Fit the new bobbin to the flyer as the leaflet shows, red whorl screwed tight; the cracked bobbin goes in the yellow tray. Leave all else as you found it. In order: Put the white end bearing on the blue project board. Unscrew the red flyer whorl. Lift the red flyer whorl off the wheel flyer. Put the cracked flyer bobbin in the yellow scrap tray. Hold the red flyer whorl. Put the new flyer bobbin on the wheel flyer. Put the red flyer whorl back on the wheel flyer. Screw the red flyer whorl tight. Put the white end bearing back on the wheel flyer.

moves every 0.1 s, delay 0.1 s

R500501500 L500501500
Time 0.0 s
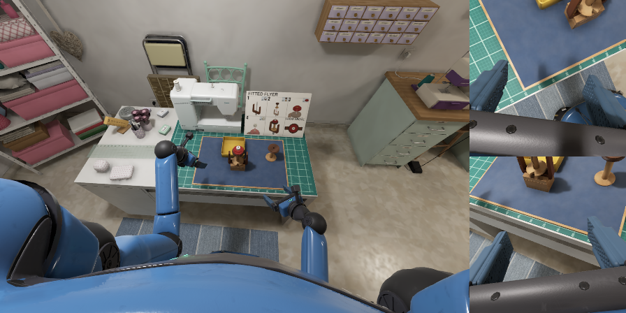C557 R543684330465560572590499544094e546648209 L453677368528587540578503437094e444652269

B502499500
B508497500
B515493500
B522490500
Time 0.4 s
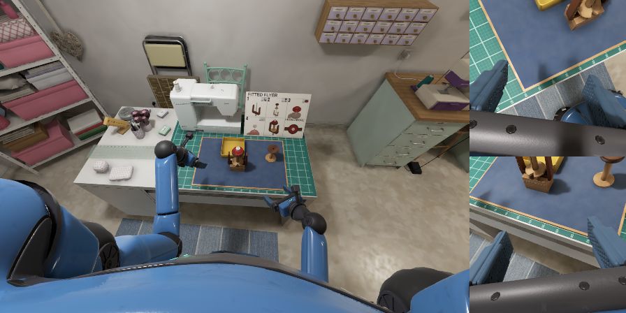C556 R543684331465559573590499544094e547648210 L453677369528587540578503437094e445652270

B528487500
B532485500
B535484500
B536484500
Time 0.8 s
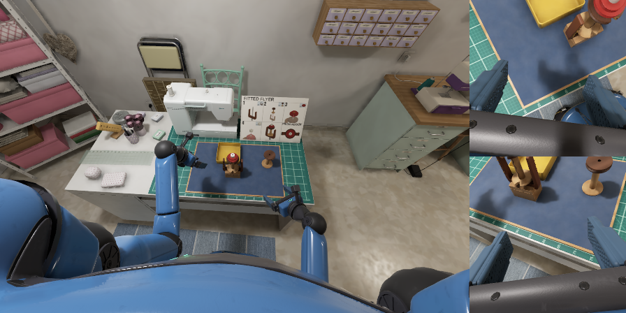C557 R542684330465560572590499544094e545648207 L453677368528587540578503437094e443652267

B536484500
B534485501
B531486501
B526488500
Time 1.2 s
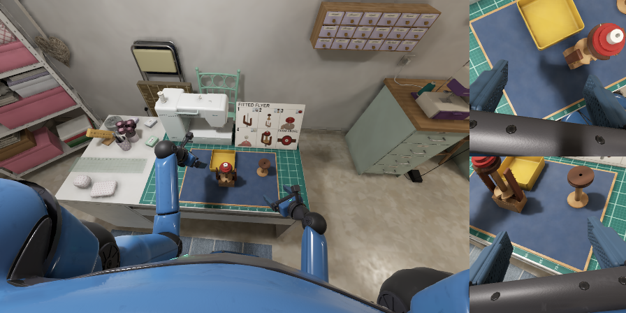C557 R542684330465560572590499544094e545648207 L453677368528587540578503437094e443652268

B520491500
B513494500
B506497500
hold
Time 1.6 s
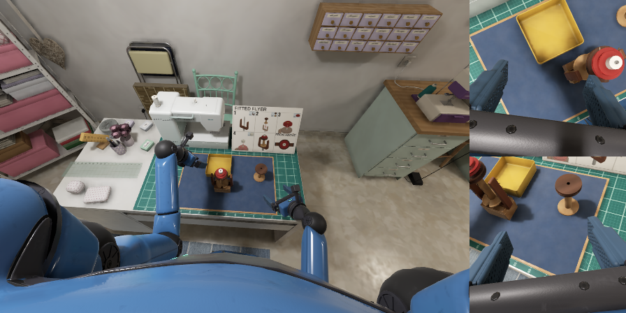C557 R542685329465560572590499544094e546648208 L453677368528587539578503437094e443652268

hold
hold
hold
hold
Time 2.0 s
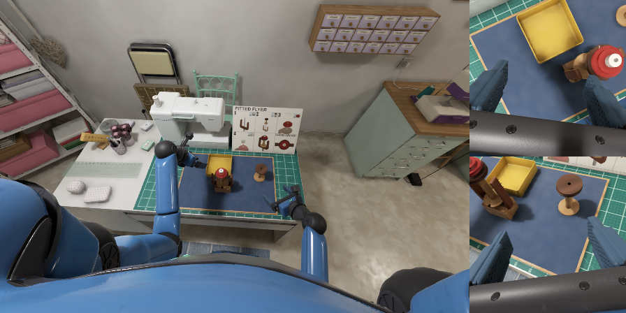C556 R543684330465559572590499544094e547648210 L453677369528587540578503437094e445652270

L511503499500499499460
L523504495501498499460
L533506492501497498460
L540507491501496497500
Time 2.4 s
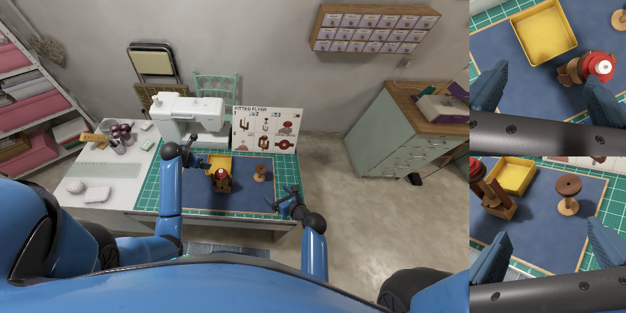C557 R543684330465560572590499544094e546648209 L460678367528587541579503439094e445652267

L544507491502496497500
L542507492502496497500
L533506494501497497500
L522504496501499498460
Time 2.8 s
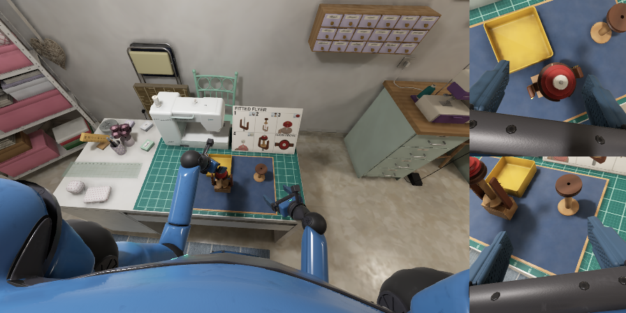C557 R542684330465559572590499544094e546648209 L478681363529585545583501444084e447653262

L511503498500500499474
hold
hold
hold
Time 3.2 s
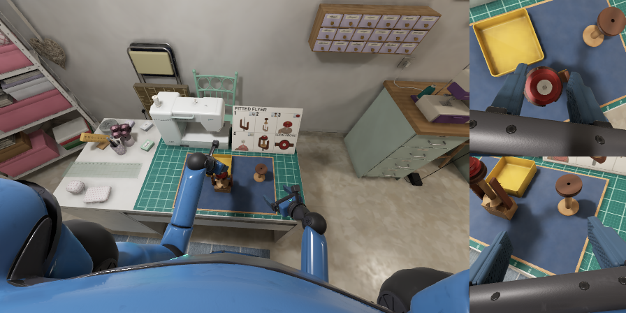C557 R543684330465560572590499544094e547648209 L483681363530584545583500445051e448653261

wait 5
L500502499
hold
L500501500
hold
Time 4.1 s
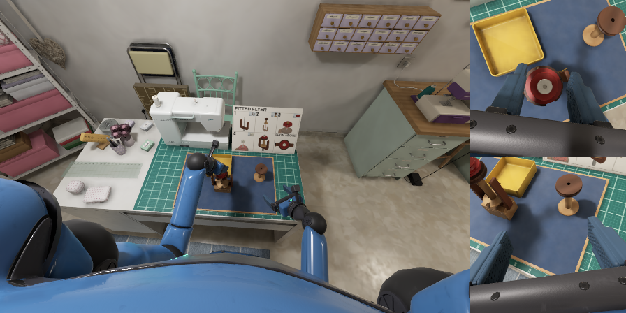C557 R543684330465559572590499544094e546648209 L482682363530584545583500445051e448653260

L500503500500500500484
L500510499
L499517498
L499519498
L500516499
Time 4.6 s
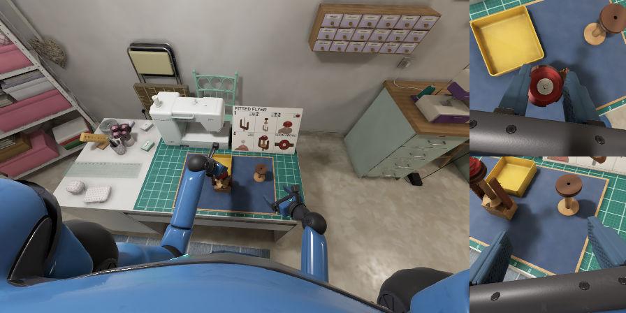C557 R542684330465560572590499544094e546648209 L482685362530584545583500445035e447653259

L500509500
hold
hold
L500502500500499500466
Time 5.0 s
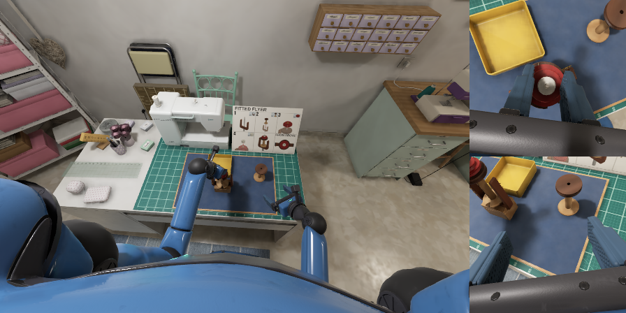C557 R543684330465560572590499544094e546648209 L482689362530584545583500445035e447653258

hold
L500501500
hold
hold
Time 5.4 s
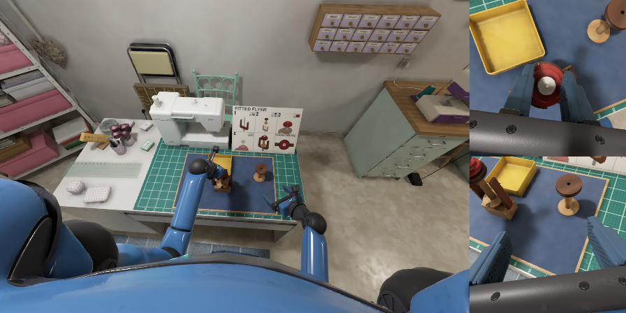C557 R543684330465559572590499544094e546648209 L482690362530584545584500445033e447653258

hold
hold
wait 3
R490502505496499498486 L500495500
R478502511492497495500 L500489500
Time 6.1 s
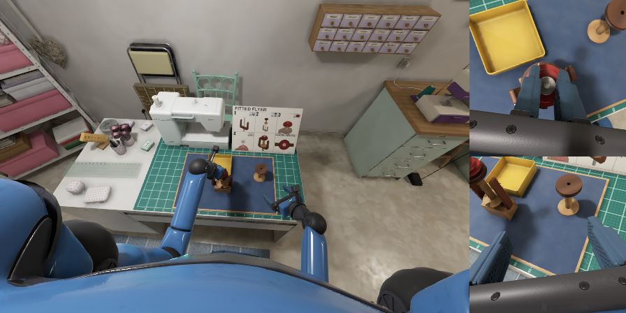C557 R543684330465560572590499544094e546648209 L482690362530584545584500445021e447653258

R469501515489496492500 L500485500
R464501518487495491500 L497485499
R461502519486495491500 L481490494500498500500
R460502519486495490500 L464499488500495500500
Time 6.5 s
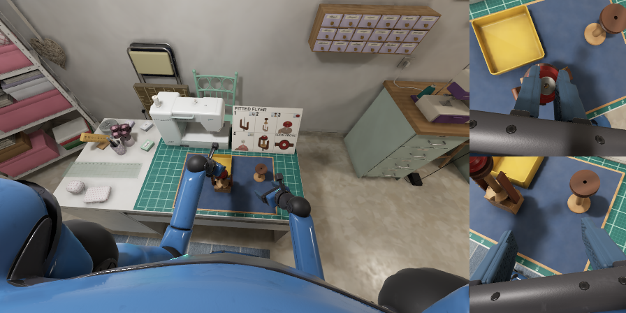C557 R530685336468573560587497550080e554651222 L482683362529584545584500446021e447653259

R460500519486494490500 L456511485500494500500
R460499518485494491500 L455523484500494500500
R461500518485495491500 L461534486500494500500
R462501519486495490500 L469543489500495500500
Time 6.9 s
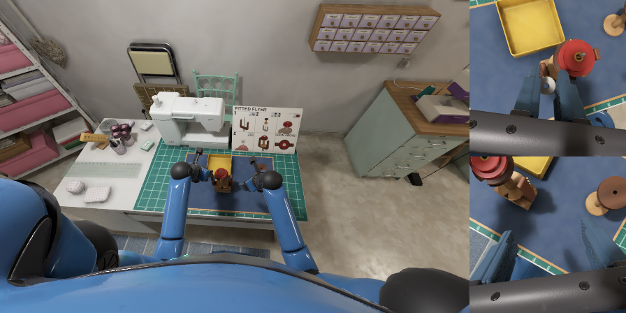C557 R512685345477589540582496557080e550653248 L464687356526584547588499452021e446653249

R462500520486494490500 L478549493500494501500
R462499519486494491500 L484553495500493501500
R462499519486495491500 L489554497500493501500
R463499518486495491500 L492555497500494500500
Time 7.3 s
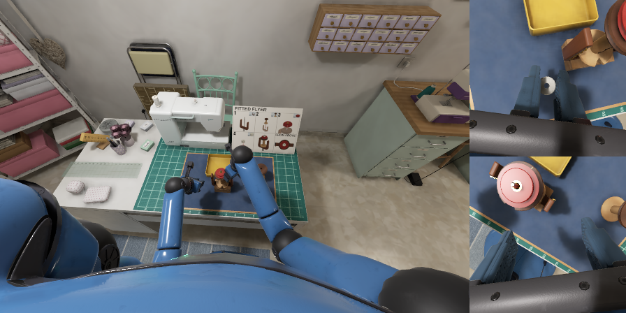C557 R495684353489598518576497565080e536645273 L453708352522584549592500461021e447653244

R471498514489496493500 L495553498501494500500
R480499509493497495500 L497549500501494500500
R490500504 L499538500
R498501501499500500500 L501525499500499501521
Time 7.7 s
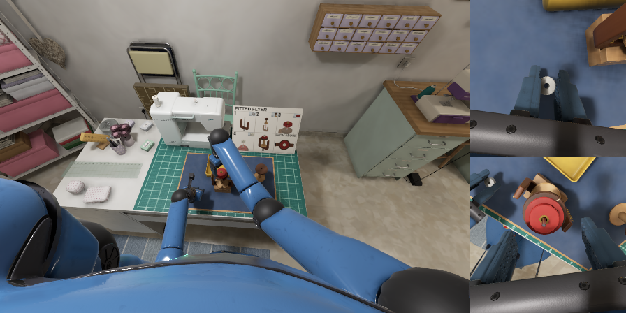C557 R482684360500600501572500569080e523631291 L451731351517584552595499469021e447653247

L501512499
hold
L500502500
R499501500
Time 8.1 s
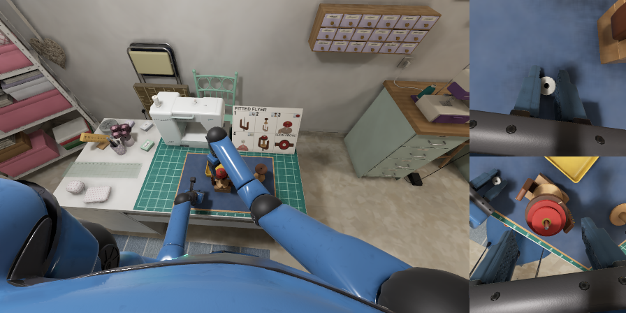C557 R481684360500600500572500569080e522630292 L450737351516584552595500470022e446653249

hold
hold
hold
hold
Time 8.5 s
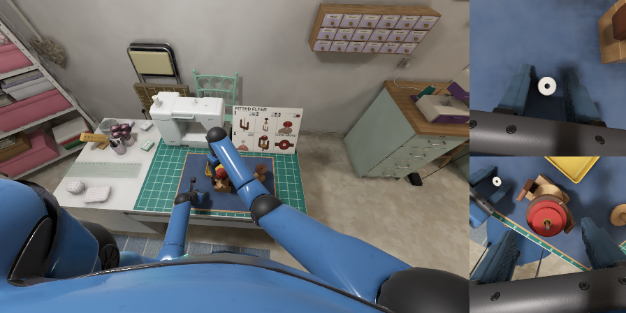C557 R481684360500600500572500569080e522630292 L451737351516584552595500470042e446653249

hold
hold
R500502499
L500501500
hold
